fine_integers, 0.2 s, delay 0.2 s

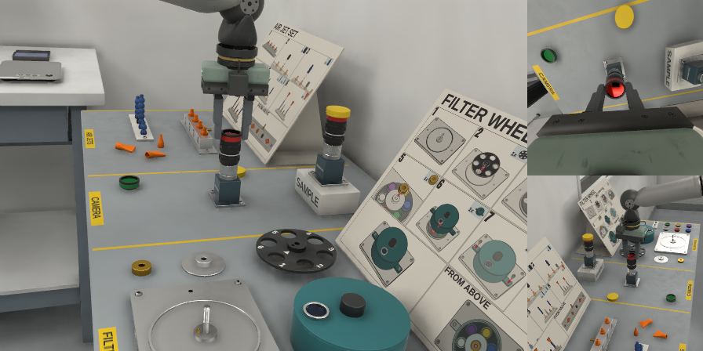R 692 165 995, 0 0 -100, 99 -14 0, 37. Camera 431 -694 1292, 33 86 -39, 94 -32 9
69201,16464,99512,-23743,-20560,-68,3685

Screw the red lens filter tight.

69203,16459,99510,-30190,-8613,29,0
